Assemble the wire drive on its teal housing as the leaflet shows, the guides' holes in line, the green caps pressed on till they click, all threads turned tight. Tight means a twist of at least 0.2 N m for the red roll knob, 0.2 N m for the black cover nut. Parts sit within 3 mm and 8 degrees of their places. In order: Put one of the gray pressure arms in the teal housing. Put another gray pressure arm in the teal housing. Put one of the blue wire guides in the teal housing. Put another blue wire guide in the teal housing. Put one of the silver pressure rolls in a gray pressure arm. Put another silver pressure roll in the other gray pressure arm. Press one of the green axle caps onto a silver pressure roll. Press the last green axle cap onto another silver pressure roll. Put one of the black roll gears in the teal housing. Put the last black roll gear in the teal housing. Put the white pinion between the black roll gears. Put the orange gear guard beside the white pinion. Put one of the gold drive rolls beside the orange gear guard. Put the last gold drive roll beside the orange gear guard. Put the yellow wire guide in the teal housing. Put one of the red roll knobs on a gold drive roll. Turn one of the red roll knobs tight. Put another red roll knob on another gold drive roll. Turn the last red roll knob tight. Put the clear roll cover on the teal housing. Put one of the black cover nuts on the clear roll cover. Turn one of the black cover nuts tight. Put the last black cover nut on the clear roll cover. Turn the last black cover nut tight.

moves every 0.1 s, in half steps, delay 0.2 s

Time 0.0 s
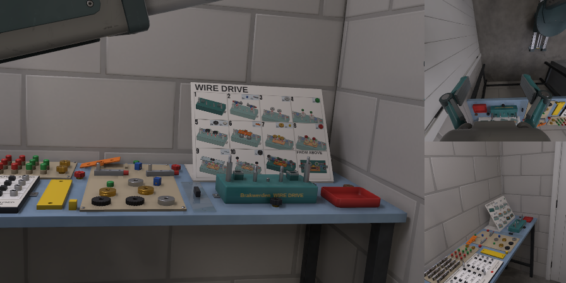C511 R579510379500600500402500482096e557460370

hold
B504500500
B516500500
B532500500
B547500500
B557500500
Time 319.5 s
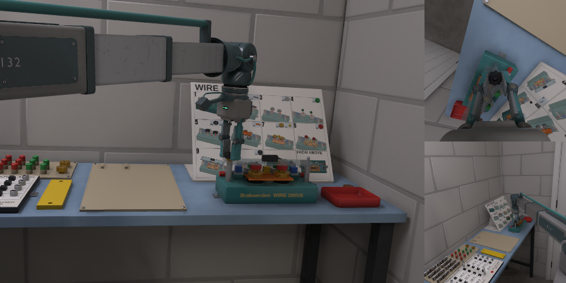C511 R516556507500600500454500589025e501500487

R500500500500638500500
R500500500500638500500
R500500500500638500500
R500500500500636500500
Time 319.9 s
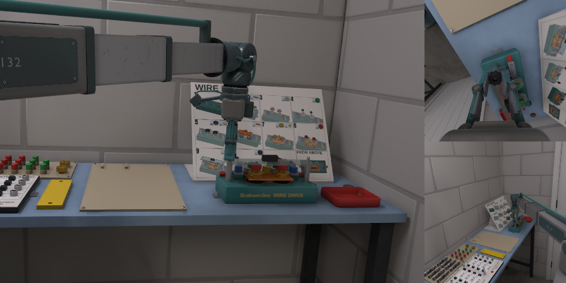C511 R516556507500600500533500595025e501500487

R500500500500636500500
R502500499500636500500
R500500500500638500500
R500500500500638500500
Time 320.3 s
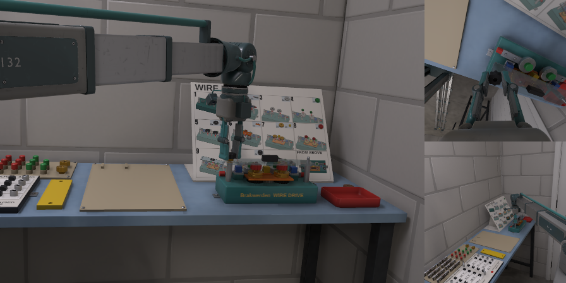C511 R516556507500600500591500542025e501500487

R500500500500630500500
R500500500500592500500
R500500500500550500500
hold
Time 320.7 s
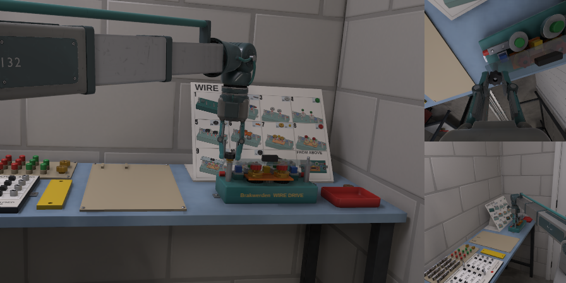C511 R516556507500600500597500475025e501500487

hold
hold
R500500500500484500510
R500500500500464500506
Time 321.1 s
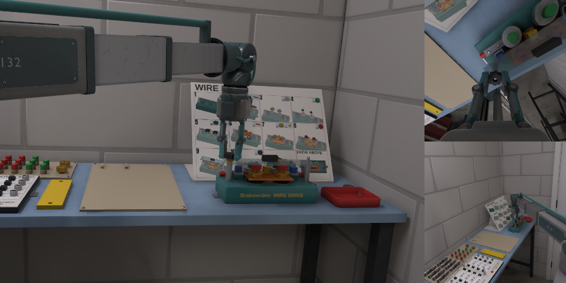C511 R516556507500600500593500462025e501500487

R500500500500428500500
R500500500500396500500
R500500500500374500500
R500500500500366500500
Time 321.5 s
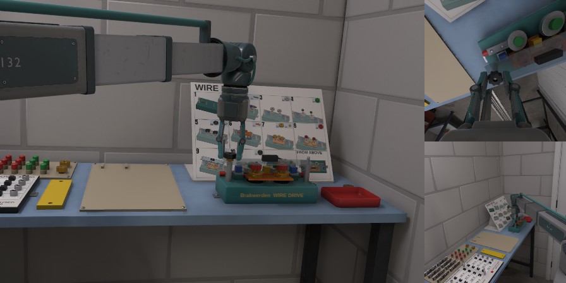C511 R516556507500600500599500487032e501500487

R500500500500366500500
R500500500500366500500
R500500500500364500500
R500500500498364501500
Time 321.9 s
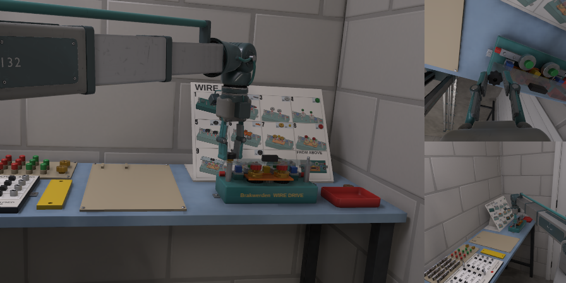C511 R516556507500600500580500560032e501500487

R500500500498364501500
R500500500500364500500
R500500500500364500500
R500500500500364500500
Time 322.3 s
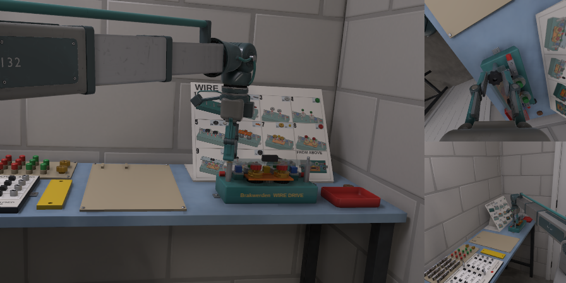C511 R516556507500600500512500599032e501500487

R500500500500366500500
R500500500500366500500
R500500500500364500500
R500500500500364500500
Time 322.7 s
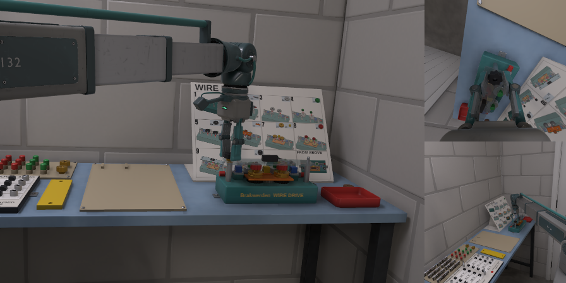C511 R516556507500600500438500578032e501500487

R500500500500364500500
R500500500500364500500
R500500500500364500500
R500500500500364500500
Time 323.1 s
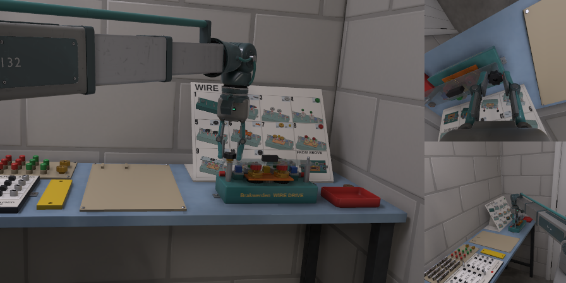C511 R516556507500600500400500500032e501500487

R500500500500366500500
R500500500500366500500
R500500500500366500500
R500500500500372500500
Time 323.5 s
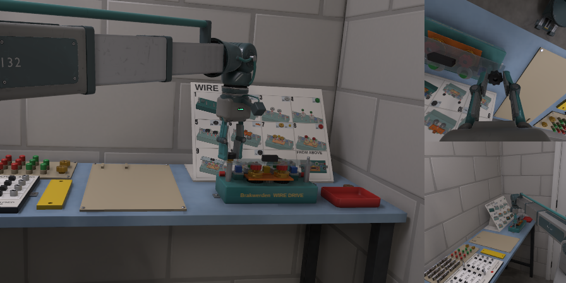C511 R516556507500600500424500436032e501500487

R500500500500408500500
hold
R500500500500484500500
hold
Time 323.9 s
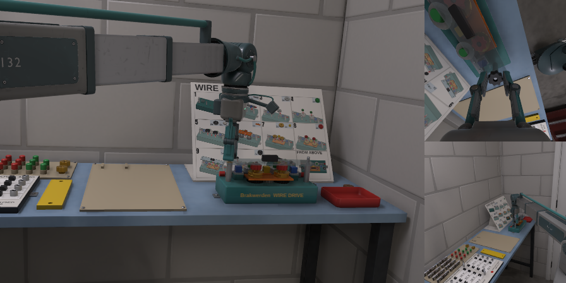C511 R516556507500600500482500402032e501500487

hold
R500500500500516500469
R500500500500536500500
R500500500500572500500
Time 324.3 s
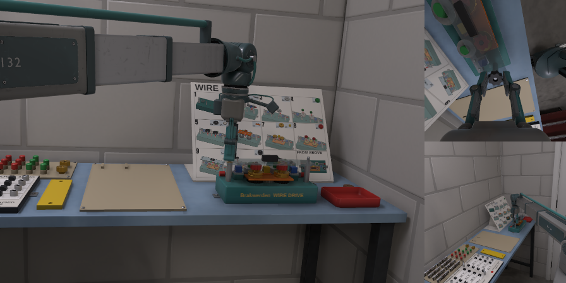C511 R516556507500600500482500402032e501500487

R500500500500604500500
R500500500500626500500
R500500500500634500500
R500500500500636500500
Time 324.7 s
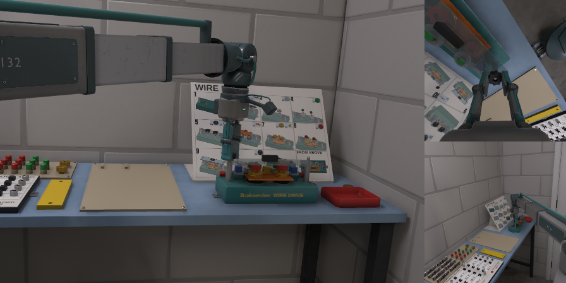C511 R516556507500600500443500418025e501500487

R500500500500636500500
R500500500500636500500
R500500500500634500500
R500500500500634500500
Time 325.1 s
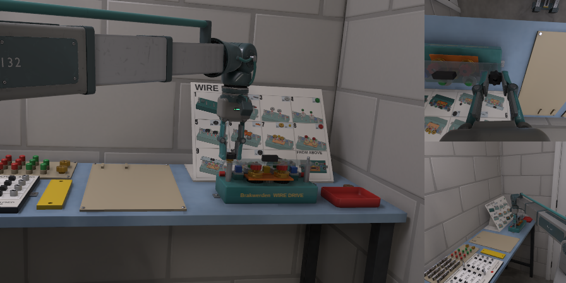C511 R516556507500600500401500483025e501500487

R500500500500636500500
R500500500500636500500
R500500500500636500500
R500500500500636500500
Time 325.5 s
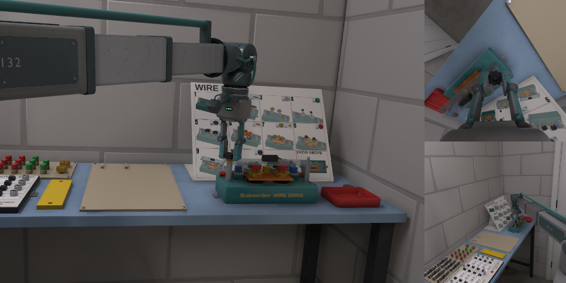C511 R516556507500600500425500566025e501500487

R500500500498636501500
R500500500498636501500
R500500500500636500500
R500500500500636500500
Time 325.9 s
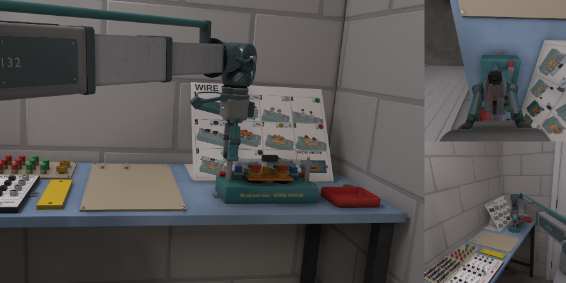C511 R516556507500600500485500599025e501500487

R500500500500632500500
R500500500500608500500
R500500500500468500500
R500500500
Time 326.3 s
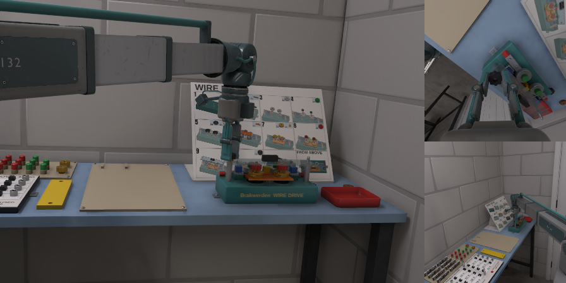C511 R516556507500600500565500576026e501500487

hold
R500500500500466500500
hold
R500500500500500500510
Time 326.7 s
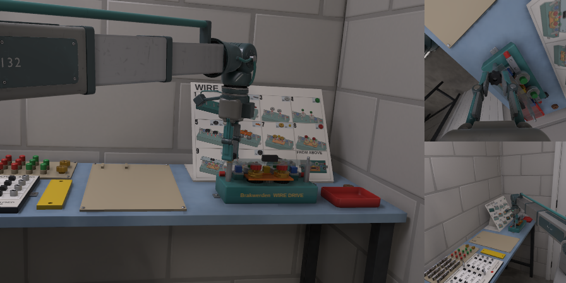C511 R516556507500600500540500592025e501500487

R500500500500500500507
hold
hold
hold
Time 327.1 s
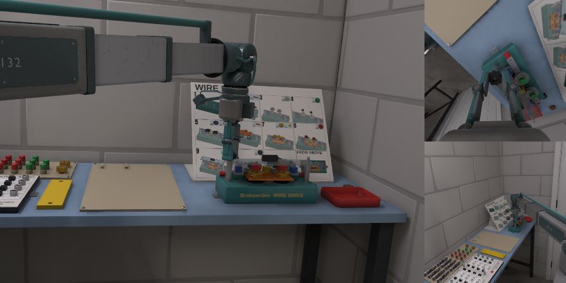C511 R516556507500600500539500592028e501500487

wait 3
R500482500
R504464502500496500505
R526444513500478500500
R553440527500460500500
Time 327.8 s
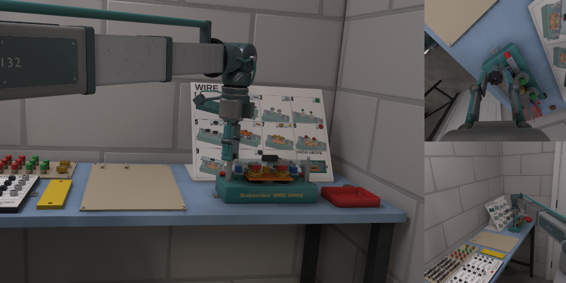C511 R516556507500600500539500592032e501500487

R585454543500442500500
R605474554500434500500
R616494560500432500500
R622506563500430500500
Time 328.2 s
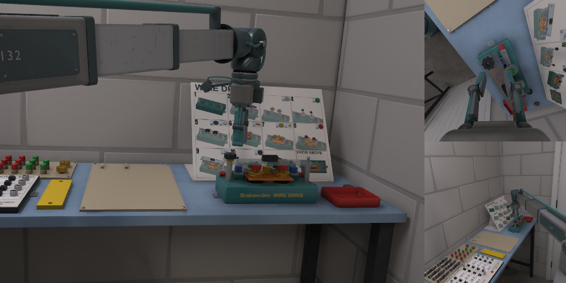C511 R523546511500600500522500598037e508492491

R622512563500430500500
R622516563500430500500
R621520562499430498500
R617528559501430497500
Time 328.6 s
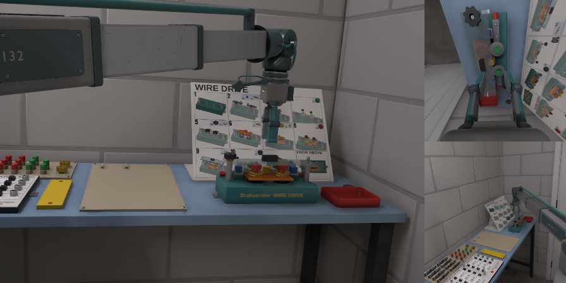C511 R543546521499600500481500598037e528491502

R608548555502430499500
R598568550500432500500
R575588538500436500500
R550592526500442500500
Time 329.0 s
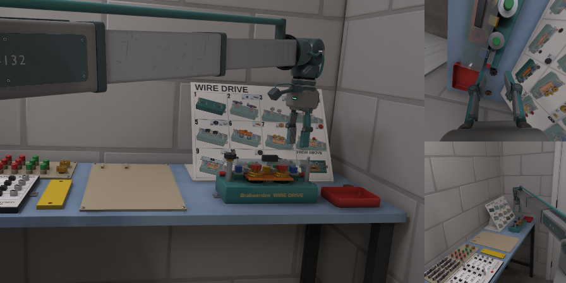C511 R563550531500600500443500582037e547495513

R523582512502460499500
R510560506502478499500
R503536501
hold
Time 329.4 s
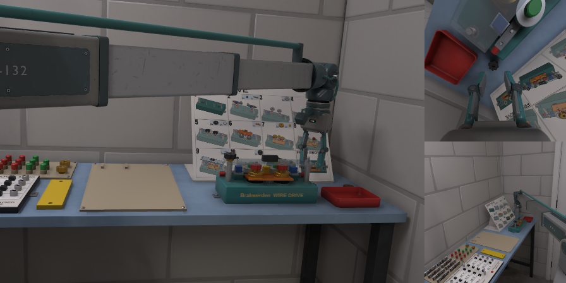C511 R574565537499600500418500558037e557508518

R500504500
hold
hold
hold
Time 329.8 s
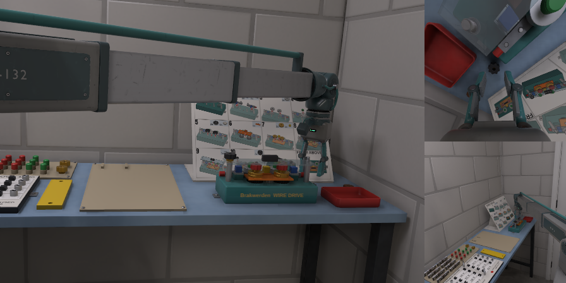C511 R574570537500600500416500555037e557513518

R500500500
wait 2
R501514497
R502528496
R502538496
R502538496
R501532497
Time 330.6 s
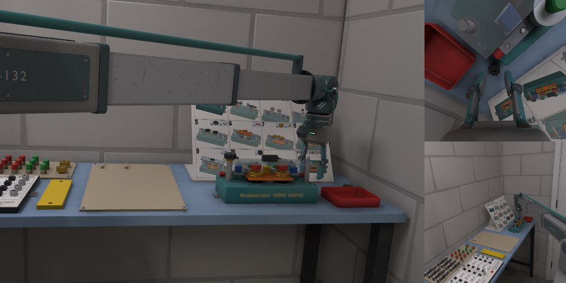C511 R575574537500600500416500555037e558516518

R501528497
R500520500
R500516500
hold
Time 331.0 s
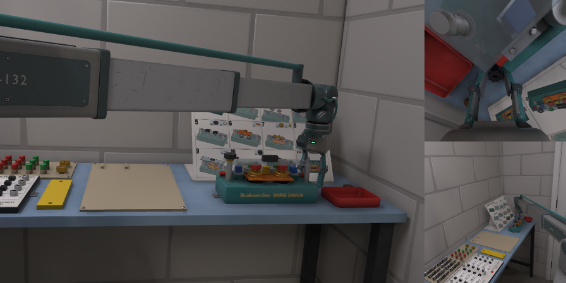C511 R575579536500600500416500555037e558520518

hold
hold
R500502500500500500483
hold
hold
